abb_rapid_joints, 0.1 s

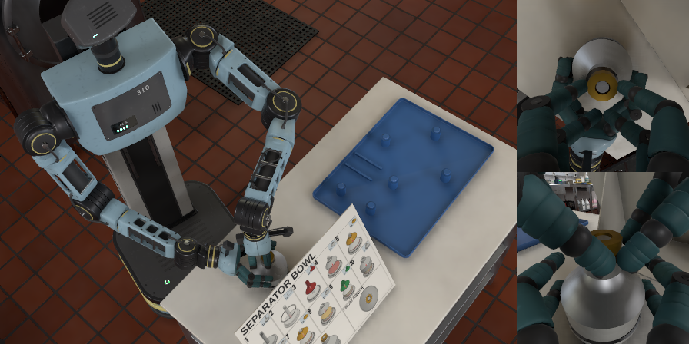R joints 9 -4 -26 77 -107 25 -166, 545 104 55, 61 77 -17, 78 -62 0, 84, tips 19 -50 131, 19 50 131, -19 52 131, -19 -53 131. L joints 73 21 -79 75 73 -91 -155, 536 87 106, 0 0 -100, 89 -46 0, 30, tips 19 23 130, 19 -23 131, -19 -8 127, -19 9 127. Torso joints 675. Base. Camera 1246 -214 1627, -51 24 -83, 54 84 -9
T_ROB_R: MoveAbsJ [9.0,-4.4,-26.5,77.0,-106.5,25.3,-166.4], vmax, fine, tool0;
T_ROB_R: g_MoveTo 83.9;
T_ROB_R: Set_thumb [18.7,-50.0,131.0];
T_ROB_R: Set_index [18.6,50.1,131.1];
T_ROB_R: Set_middle [-18.6,51.8,130.9];
T_ROB_R: Set_ring [-18.6,-52.6,130.9];
T_ROB_L: MoveAbsJ [73.2,21.1,-78.6,75.0,73.3,-90.8,-155.3], vmax, fine, tool0;
T_ROB_L: g_MoveTo 29.9;
T_ROB_L: Set_thumb [18.6,22.8,130.5];
T_ROB_L: Set_index [18.6,-23.3,131.4];
T_ROB_L: Set_middle [-18.6,-8.4,127.2];
T_ROB_L: Set_ring [-18.6,8.5,127.3];
Set_torso [674.5];
Set_base [0.0,0.0,0.0];

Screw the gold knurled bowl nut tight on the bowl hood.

T_ROB_R: MoveAbsJ [8.9,-4.4,-26.5,77.2,-106.7,25.4,-166.2], vmax, fine, tool0;
T_ROB_R: g_MoveTo 84.2;
T_ROB_R: Set_thumb [18.7,-49.8,131.0];
T_ROB_R: Set_index [18.6,50.5,131.3];
T_ROB_R: Set_middle [-18.6,7.1,125.7];
T_ROB_R: Set_ring [-18.6,-7.3,125.8];
T_ROB_L: MoveAbsJ [73.2,21.3,-78.5,75.2,73.3,-90.8,-155.1], vmax, fine, tool0;
T_ROB_L: g_MoveTo 47.0;
T_ROB_L: Set_thumb [18.6,32.4,130.4];
T_ROB_L: Set_index [18.6,-32.3,130.4];
T_ROB_L: Set_middle [-18.6,-25.0,129.7];
T_ROB_L: Set_ring [-18.6,25.1,129.8];
Set_base [0.0,-0.2,0.0];
